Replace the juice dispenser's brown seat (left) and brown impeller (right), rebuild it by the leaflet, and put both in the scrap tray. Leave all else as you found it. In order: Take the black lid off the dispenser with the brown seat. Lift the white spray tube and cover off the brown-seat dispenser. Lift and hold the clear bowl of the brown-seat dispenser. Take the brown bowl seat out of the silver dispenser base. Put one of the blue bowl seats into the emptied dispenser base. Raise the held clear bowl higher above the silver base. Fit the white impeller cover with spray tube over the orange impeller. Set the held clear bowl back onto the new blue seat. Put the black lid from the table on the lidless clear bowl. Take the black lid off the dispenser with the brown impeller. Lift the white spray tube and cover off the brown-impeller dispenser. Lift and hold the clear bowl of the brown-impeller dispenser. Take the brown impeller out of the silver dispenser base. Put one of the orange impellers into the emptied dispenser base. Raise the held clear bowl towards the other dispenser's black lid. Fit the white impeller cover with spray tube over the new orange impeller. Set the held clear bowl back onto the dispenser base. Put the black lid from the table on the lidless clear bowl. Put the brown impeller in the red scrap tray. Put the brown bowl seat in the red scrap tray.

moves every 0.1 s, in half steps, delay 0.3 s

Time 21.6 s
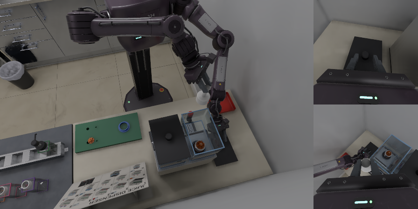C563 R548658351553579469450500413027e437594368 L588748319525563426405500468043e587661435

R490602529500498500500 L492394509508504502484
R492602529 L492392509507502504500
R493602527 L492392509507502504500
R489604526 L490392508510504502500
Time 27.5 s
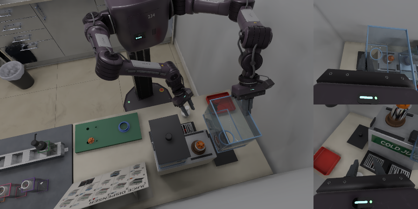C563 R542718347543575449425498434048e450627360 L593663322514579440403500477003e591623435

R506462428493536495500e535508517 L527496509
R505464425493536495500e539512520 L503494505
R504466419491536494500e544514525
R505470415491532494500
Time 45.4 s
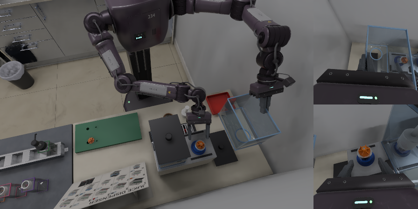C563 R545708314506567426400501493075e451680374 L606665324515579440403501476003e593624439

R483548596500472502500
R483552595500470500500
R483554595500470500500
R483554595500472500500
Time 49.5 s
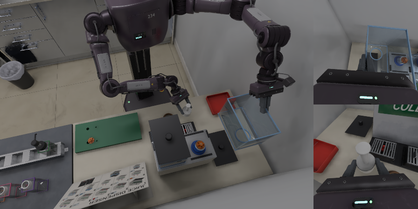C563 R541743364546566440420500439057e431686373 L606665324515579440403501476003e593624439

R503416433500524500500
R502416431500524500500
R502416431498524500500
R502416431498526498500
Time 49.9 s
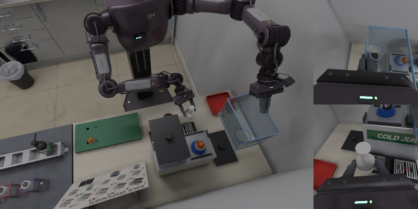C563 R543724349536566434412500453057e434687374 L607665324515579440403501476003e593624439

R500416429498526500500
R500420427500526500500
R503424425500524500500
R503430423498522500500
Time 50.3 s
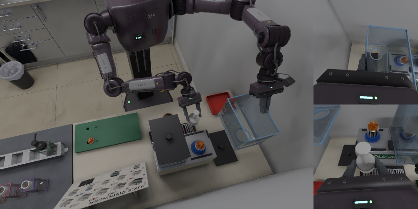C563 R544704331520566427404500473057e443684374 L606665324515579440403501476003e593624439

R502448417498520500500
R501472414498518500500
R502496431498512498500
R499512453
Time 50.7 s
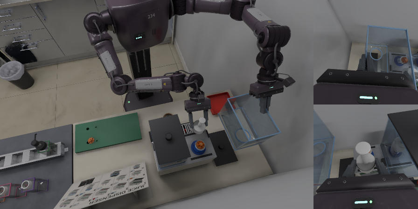C563 R545691315508566425401500489057e454674372 L607665324515579440403501476003e593624439

R496510477
hold
hold
hold
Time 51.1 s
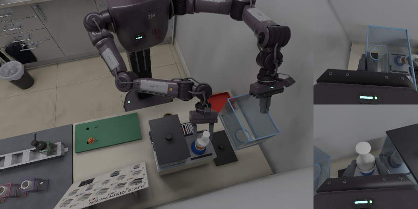C563 R546691301503566425400500496057e458669371 L607665324515579440403501476003e593624439

hold
hold
R500514502
R501530504500500502500
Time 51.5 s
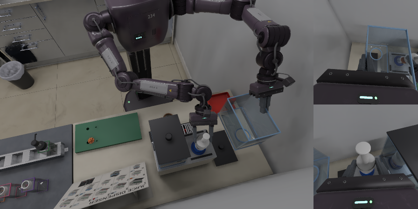C563 R546691301503565424400500496057e458669371 L607664324515579440403501476003e593624439

R499534504
R497532504
R495534503
R494530501e508510512
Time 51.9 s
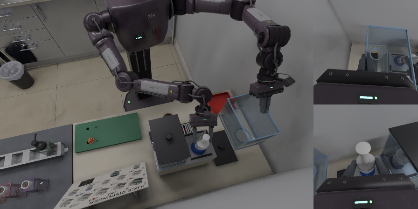C563 R547696301502565424400499496057e459670372 L606665324515579440403501476003e593624439

R496516501e508506510
hold
R495500503
hold
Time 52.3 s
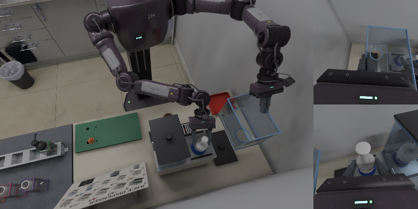C563 R547703301503566425400499496057e459672373 L606665324515579440403501476003e593624439

R495500503500500500517
hold
hold
hold
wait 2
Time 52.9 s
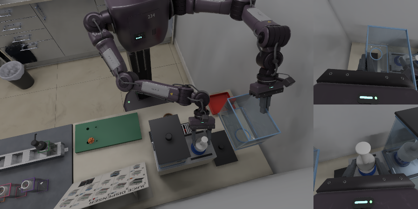C563 R547703301503565424400500496057e459672373 L606665324515579440403501476003e593624439

R495492505
R494476517
R494462531
R491464545
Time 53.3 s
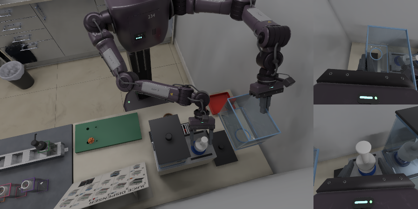C563 R547703301503565424400499496074e458672373 L607665324515579440403501476003e593624439

R485478554500498500500
R478502567498492500500
R472524578498484500500 L491492502
R465538583498478500500 L472478498
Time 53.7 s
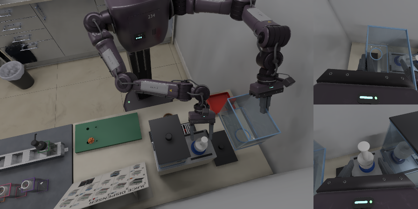C563 R546697309503565424400500495074e455674372 L607665324515579440403501476003e593624439

R461546582498476500500 L448460496
R456550579498474498500 L428446492
R450552574498470498500 L416440489499502504500
R443554562498468500500 L411438488
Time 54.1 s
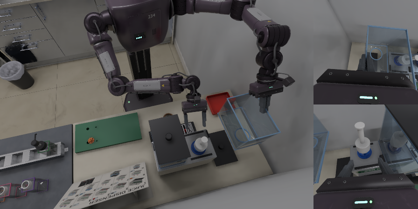C563 R539704328516564425402500480074e440683372 L601661324516579440403501476003e592622437

R433554550498468500500 L411444488e466458467
R423552540498468500500e387480496 L407456485e462454468
R418548532498468500500e385462495 L403466485e457456469
R413540519496468497500e384448499 L409484486e460470467
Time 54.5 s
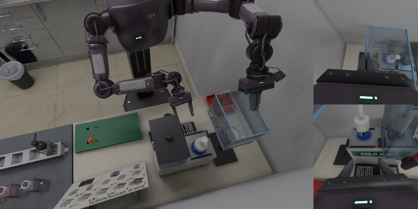C563 R528715341531563429408500460074e418685371 L585650321514579440403500477003e586615431

R407532508496470497500 L419498488e465480471
R402524499498474500500 L444516493e477490481
R405518495500478500500 L468530498e492504488
R421514496500488500500 L489554504e506522491
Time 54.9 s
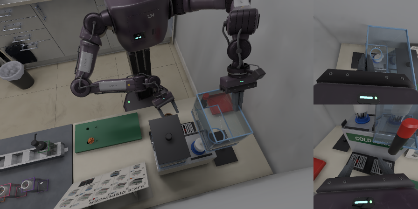C563 R510724346549560437421500439074e391673371 L565645317515579440403500476003e578607426

R444510495500496500500 L501568506
R472506498 L505566505
L503552505
L499526504
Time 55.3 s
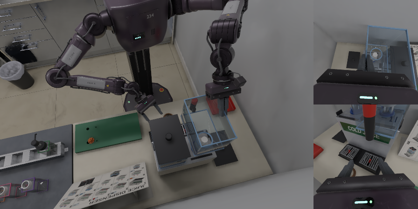C563 R490728345557560444429500429074e374663378 L558655315515579440403500476003e579611425

hold
hold
hold
R500498502
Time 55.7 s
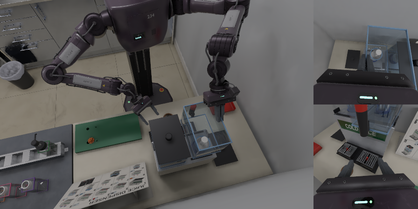C563 R488729345557560444430500429074e373662378 L559665315514579440403500476003e580614424

L501496504
L501500506
L502506509
L503512507497500504500
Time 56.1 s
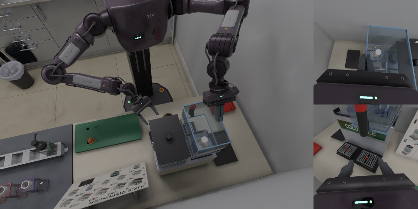C563 R488729345557560444430500429074e373662378 L559665316514579440403500477003e580614424

L503520505
L501526504
L499532506
L499534504
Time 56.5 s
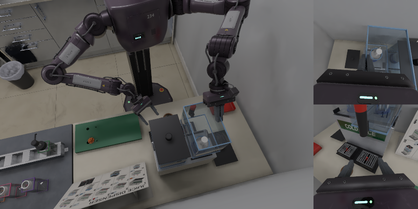C563 R488729344557560444430500429074e373662378 L560668316514578439403499476003e582616425

L499534504
L500528500505502503500
L502514488513502505500
L504504478517500507500
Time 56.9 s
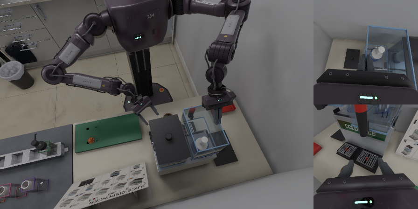C563 R488729344557560444430500429074e373662378 L560676316514578440403499476003e583620425

L505502476517498507500
L504504482511498504500
L501504494
L500502508
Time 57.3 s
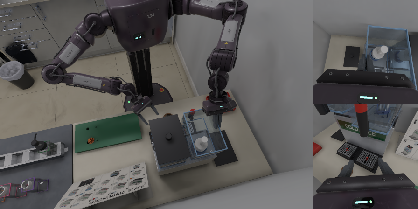C563 R488729344557560444430500429074e373662378 L561680312511585449403499477003e575620417

L499498516
L498500518
L497502514498500502500
L497504514494500501500
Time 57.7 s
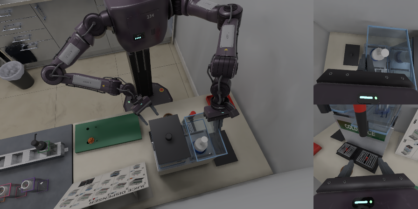C563 R488729344557560444430500429074e373662378 L561682311511587452403500477003e574620416

L496506518490502500500
L496508522486502499500
L496514522484500499500
L497512516486500499500
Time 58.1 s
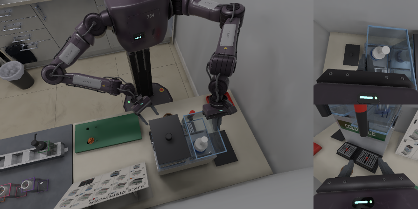C563 R488729344557560444430500429074e373662378 L560683313512585449403499476003e579622420

hold
hold
hold
hold
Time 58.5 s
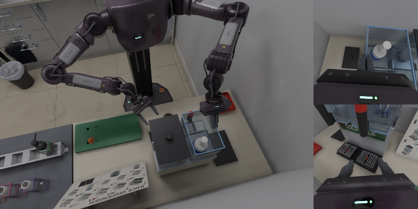C563 R488729345557560444430500429074e373662378 L560686316513579440403499477003e584625425

L499502504500500500518
hold
hold
hold
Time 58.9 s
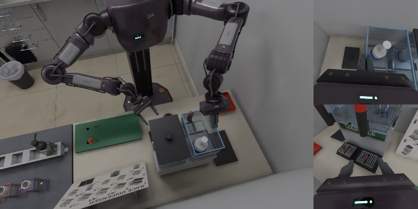C563 R488729344557560444430500429074e373662378 L560686316514579440403499477002e583624424

hold
hold
hold
hold
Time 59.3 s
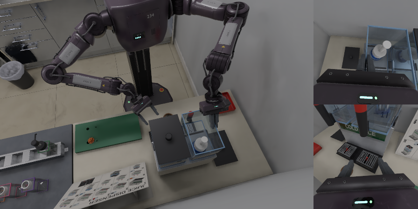C563 R488729345557560444430500429074e373662378 L560687316514579440403499477021e583625424

L499482506
L498458510
L501444515e498470508
L505446515
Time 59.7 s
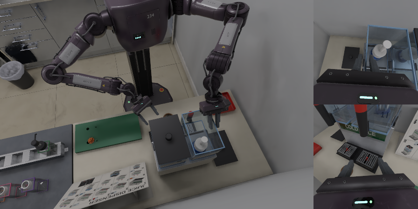C563 R488729345557560444430500429074e373662378 L560685316513579440403499477021e583624425

L521460518498498500500
L542478525
L560502528496498499500
L565528529495498497500
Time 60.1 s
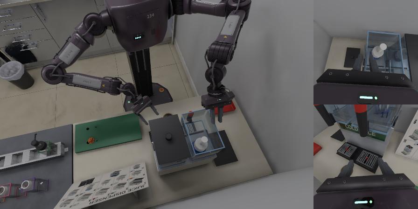C563 R488729345557560444430500429074e373662378 L561675319514578439403499477021e585619428

L560554526493498496531
L551574520490498498500
L540588516492496498500
L529592508491496496500
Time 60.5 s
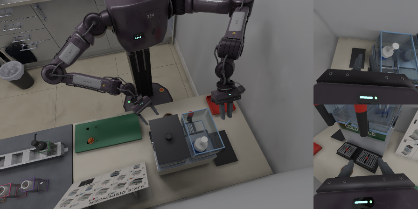C563 R488729345557560444430500429074e373662378 L575680325516576437403500475021e592623438

L520596502491496496500e506542501
L515598499490496498500e501540494
L513596496490496498500e496542489
L511598494493496496500e492544480
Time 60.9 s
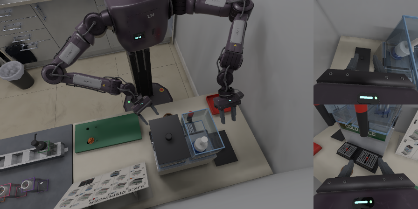C563 R488729345557560444430500429074e373662378 L582702326520571433404500472052e595633442

L508598491493498496500
L506598489493498496500
L509596487492498498500
L509596485492498498500
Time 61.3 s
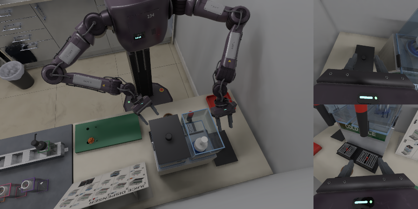C563 R488729345557560444430500429074e373662378 L585724325523567429405500470052e594643439

L509586485
L505566485
L502538488498500500500
L501514496
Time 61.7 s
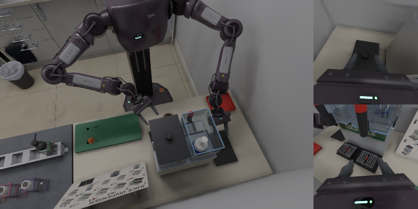C563 R488729345557560444430500429074e373662378 L587746321525564427405500468052e588655433

L500502502
L500498502
hold
L501504496
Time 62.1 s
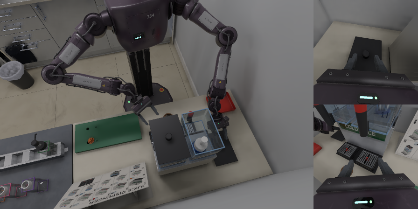C563 R488729345557560444430500429074e373662378 L588751320525563426405500468052e585659430

L503518486
L504528478
L504530478
L506526481500500500462
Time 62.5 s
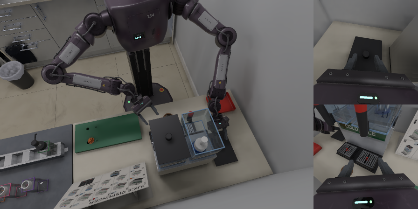C563 R488729345557560444430500429074e373662378 L589753318525563426405500468052e583661428

L505522485
L502514490
L500506498
hold
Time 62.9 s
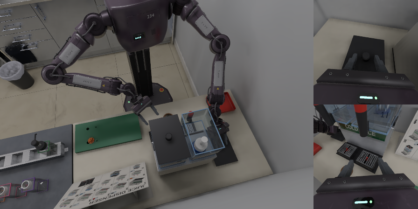C563 R488729344557560444430500429074e373662378 L590760313525563427405500468052e575667424

hold
hold
hold
hold
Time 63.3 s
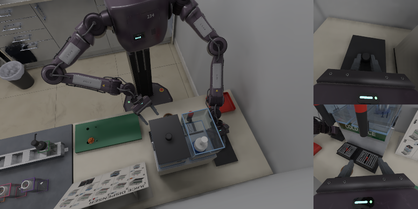C563 R488729345557560444430500429074e373662378 L590761312525563426405500468027e574668423

hold
hold
L502498502
hold
L502498502
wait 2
L499476504
L499452504
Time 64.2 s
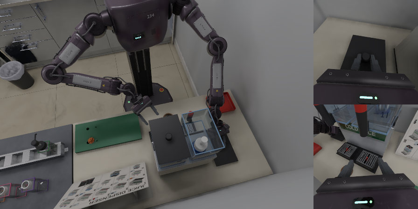C563 R488729345557560444430500429074e373662378 L590761312525563426405500468026e574668423

L500424502e533448509
L497404504
L497392505
L497390505
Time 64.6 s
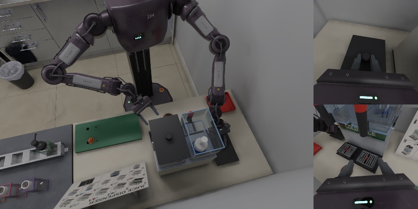C563 R488729344557560444430500429074e373662378 L590754312525563427405500468026e580661425

L497390505
L495388505
L493388505
L495388505e513452515
